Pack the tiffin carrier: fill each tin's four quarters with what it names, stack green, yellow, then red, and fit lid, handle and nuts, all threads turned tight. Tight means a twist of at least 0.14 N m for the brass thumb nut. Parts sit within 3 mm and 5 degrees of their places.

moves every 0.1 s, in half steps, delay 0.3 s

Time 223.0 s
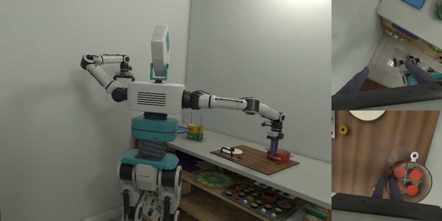C509 R683630622500600500580500560016e623543581 L423549702500600500597500476128e372493648

hold
hold
hold
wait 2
R500488500
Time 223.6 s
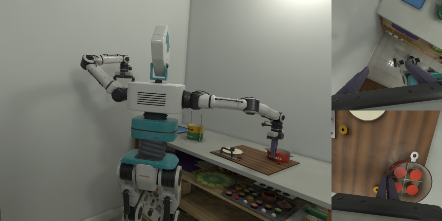C509 R683630622500600500580500560003e623543581 L423549702500600500597500476128e372493648

R500476500
R500460502
R495446505
R476434521502502499500
R455430540e493504480
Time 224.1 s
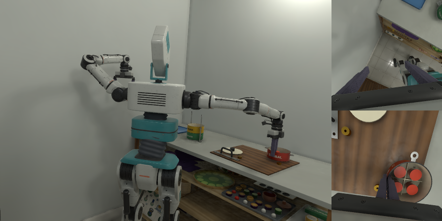C509 R683626622499600499580501560003e623543580 L423549703500600500597500476128e372493648

R437440555500504500500e493508486
R427452564502504500500
R424460568502504500500
R422464567502506500500
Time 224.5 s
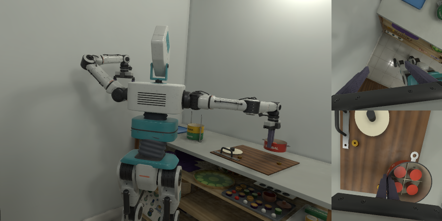C509 R676612628500600500581500559003e621543576 L423549702500600500597500476128e372493648

R420466567
R422464567502504500500
R421464569500506500500
R422464567
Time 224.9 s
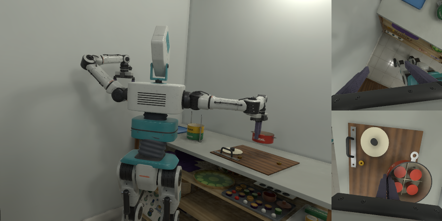C509 R659604642500600500583500555003e622543577 L423549703500600500597500476128e372494648

R422464567502504500500
R422464567502506500500
R424464568502506500500
R424464568502504500500e502478560
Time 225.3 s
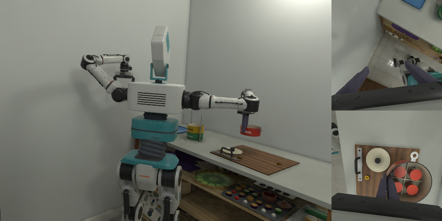C509 R641596657500600499585500552003e624541584 L423549703500600500597500476128e372494648

R424462568502504500500e501474564
R422462567502504500500e497476571
R422464565500504500500e493476572
R424464566500506498500e487472577
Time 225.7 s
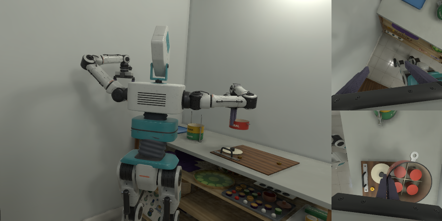C509 R624588672500600499587501549003e625538597 L423549703500600500597500476128e372493648

R424462568502506499500e481470576
R424464568502504500500e475470576
R422464565502504500500
R422464565502504499500
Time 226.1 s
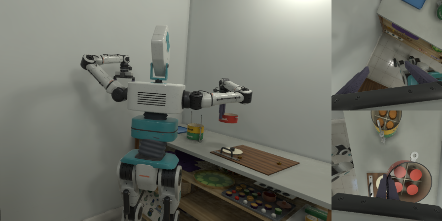C509 R606580687500600499589501545003e623532614 L423549703500600500597500476128e372493648

R424462568502504499500
R424462568502504499500
R422462567502506499500
R422464567
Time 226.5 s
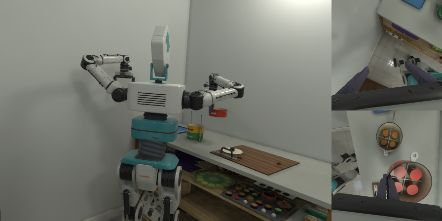C509 R589573702499600499591501542003e616525632 L423549703500600500597500476128e372494648

R424472568502504499500
R424484568502506499500
R429510563
R438534553502504499500
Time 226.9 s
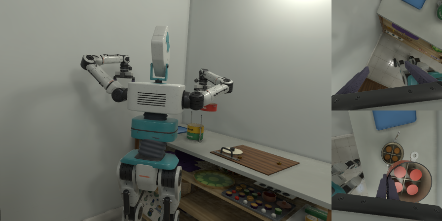C509 R571565717499600499592501539003e603520649 L423549703500600500597500476128e373494648

R456552537
R476560523
R489556512
R495546505500500500500e504514501
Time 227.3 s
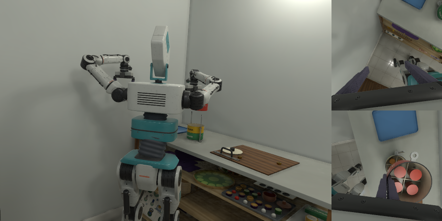C509 R557568729500600499593501535003e588519662 L423550703500600500597500476128e372494648

R498534501
R500524500
R500514500
R500506500
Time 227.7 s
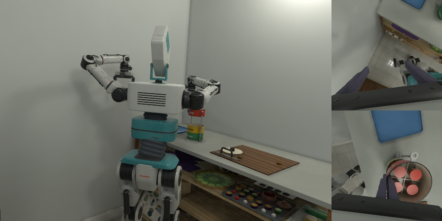C509 R554581732499600500594501535003e586524665 L423549703500600500597500476128e372494648

hold
hold
hold
R502500499
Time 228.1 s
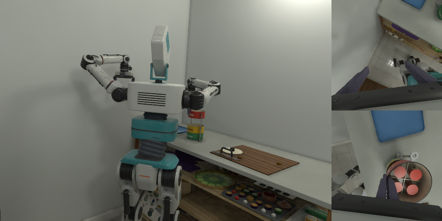C509 R553584732499600500594501535003e586526665 L423550703500600500597500476128e372493648

R502502499501502496500
R500504498
R499504498
R500506498
R502508499
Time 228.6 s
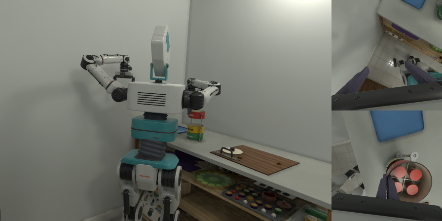C509 R554585732500600500594500534003e587526665 L423549703500600500597500476128e372493648

R502506499
R500502500
hold
hold
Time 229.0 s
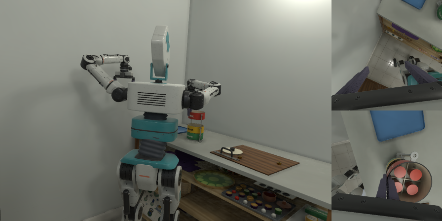C509 R554587732500600500594500534003e587527665 L423549703500600500597500476128e372493648

R500508500
R500516500
R500520498
R500518500
R500510500
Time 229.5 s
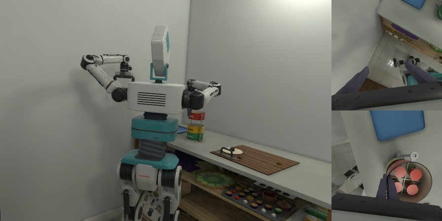C509 R554588732500600500594500534003e587527665 L423549703500600500597500476128e372493648

hold
hold
R500498498
R500496498
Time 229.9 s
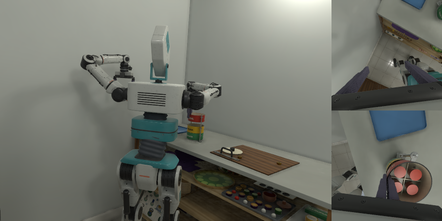C509 R554592732501600501594499534003e588529665 L423549702500600500597500476128e372493648

R500494498
R500496498
R500500498
R500502498
R500502498
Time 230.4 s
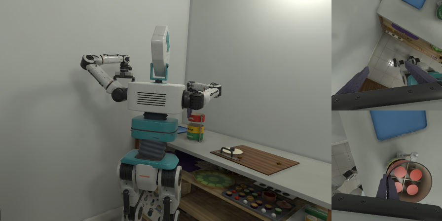C509 R554591732500600500594500534003e588529665 L423550703500600500597500476128e372494648

hold
hold
R500498498
R500496498
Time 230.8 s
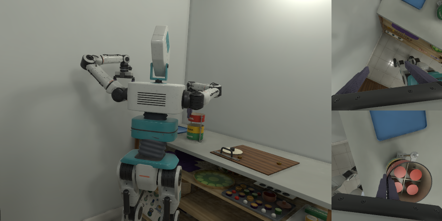C509 R554592732501600501594499534003e588529665 L423549703500600500597500476128e372493648

R500494502
R501496504
R499500504
R500504502
hold
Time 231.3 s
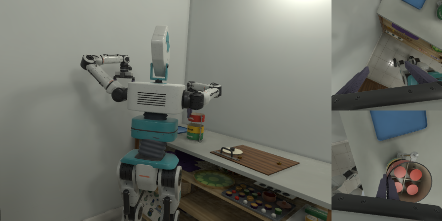C509 R554591732500600500594500534003e588529665 L423550703500600500597500476128e372494648

hold
hold
R500510500
R500522500
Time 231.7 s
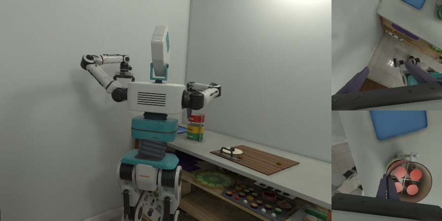C509 R554592732500600500594500534003e588529665 L423549703500600500597500476128e372493648

R500532500
R500532500
R500526500
R500516500
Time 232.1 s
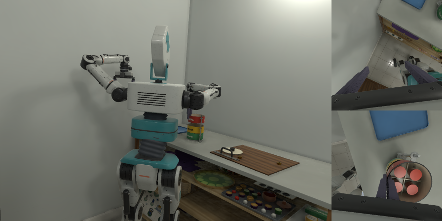C509 R554595732500600500594500534003e588531665 L423549703500600500597500476128e372493648

hold
R502500500
hold
hold
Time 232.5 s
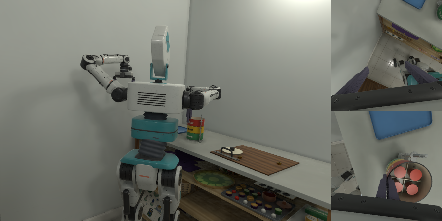C509 R554601732500600500594500534003e588534665 L423549703500600500597500476128e372493648

R500502500500500500513
hold
hold
hold
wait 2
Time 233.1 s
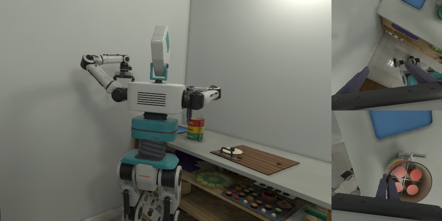C509 R554601732501600500594500534015e588534666 L423549702500600500597500476128e372493648

R500492500
R500478500
R500460500
R500444500
R507434487500502500500
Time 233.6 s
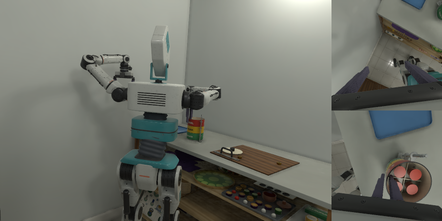C509 R554600732501600500594500534016e588533665 L423550703500600500597500476128e372493648

R521432466500506500500
R537454443500510500500
R549492426500512500500
R553522416500514500500
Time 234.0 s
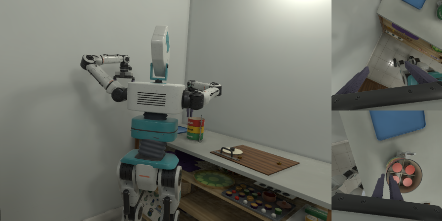C509 R555587730501600500594499533016e589528664 L423550703500600500597500476128e372493648

R554534414498516501500
R553536416498516501500
R555536419498516500500
R559536420498514500504e549514419
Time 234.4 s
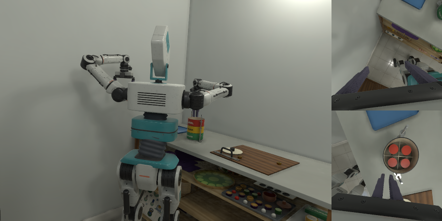C509 R566586713501600501597499524016e603527652 L423549703500600500597500476128e372494648

R562536423498514500500
R566536425498516500508
R567538428498516501500
R570536433500514502506
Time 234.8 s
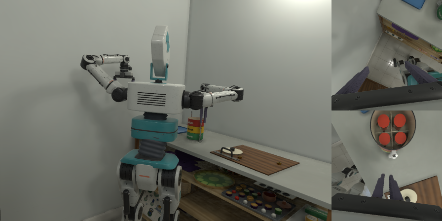C509 R579594696501600501599499512018e617531634 L423549703500600500597500476128e372494648

R572534435500514500500
R575534436499514498507
R579534439498514500500
R580536441500516500507
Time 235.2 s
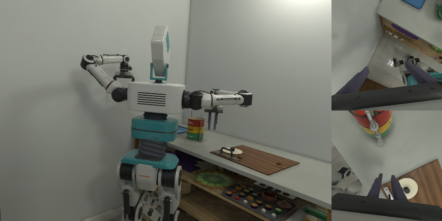C509 R592601682500600500600500502030e624536613 L423550703500600500597500476128e372494648

R580536443500516500500
R575538446498514500506
R568540451499512498500
R553540461500510498500
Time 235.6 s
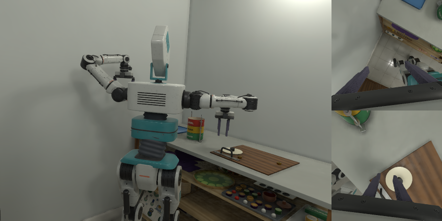C509 R611610666500600501599500488044e625541594 L423549702500600500597500476128e372494648

R532536477
R515526491
hold
R500500500500502500500
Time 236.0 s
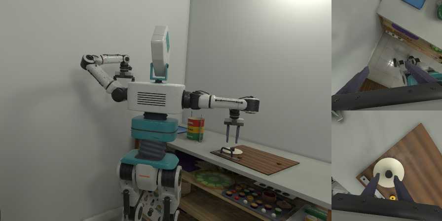C509 R625619657500600500598500480050e623542582 L423549702500600500597500476128e372494648

hold
hold
R500512502
R501526502
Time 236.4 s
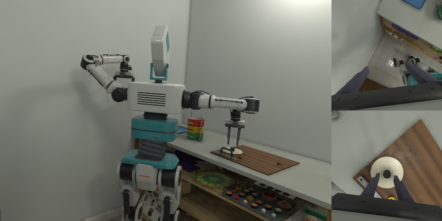C509 R626621656500600500598500479050e623542581 L423549702500600500597500476128e372493648

R501534502
R500534502
R500530500
R500524500
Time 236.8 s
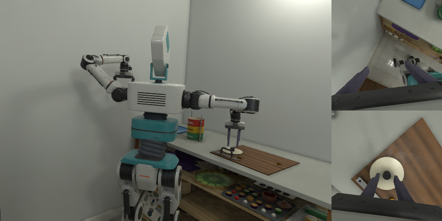C509 R626625656500600500598500479050e623542582 L423549702500600500597500476128e372493648

R500514500
hold
hold
R500500500500498500460
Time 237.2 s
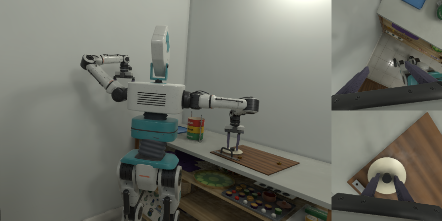C509 R626631656500600500598500479050e623543584 L423549702500600500597500476128e372493648

R500500500500500500460
R500500500500500500460
hold
R500500500500500500460
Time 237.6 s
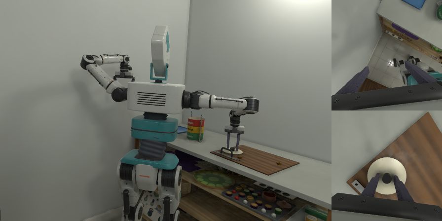C509 R626632656500600500598500480050e623543584 L423549702500600500597500476128e372493648

R500500500500500500490
R500498500500500500490
R500492500500500500490
R500482500
R500472500
